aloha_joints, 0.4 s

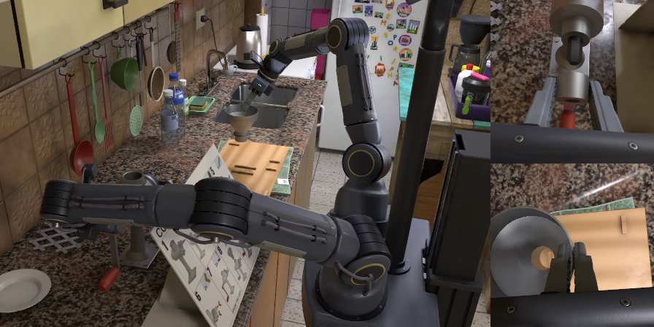R joints 15 17 -33 82 25 53 -59, 477 -525 208, 50 7 -86, 1 -100 -8, 4. L joints 26 50 31 55 1 82 -94, 602 211 176, -1 -71 -71, -100 -1 1, 33. Torso joints 550. Base. Camera 84 1092 853, 21 -86 -46, -97 -25 3
[0.456, 0.875, 0.548, 0.956, 0.021, 1.428, -1.639, 0.30, 0.262, 0.298, -0.578, 1.437, 0.443, 0.930, -1.035, 0.04, 0.550, 0.000, 0.000, 0.000]

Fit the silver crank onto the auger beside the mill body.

[0.448, 0.873, 0.549, 0.965, 0.021, 1.411, -1.636, 0.17, 0.264, 0.298, -0.578, 1.436, 0.445, 0.933, -1.036, 0.00, 0.550, 0.000, 0.000, 0.000]
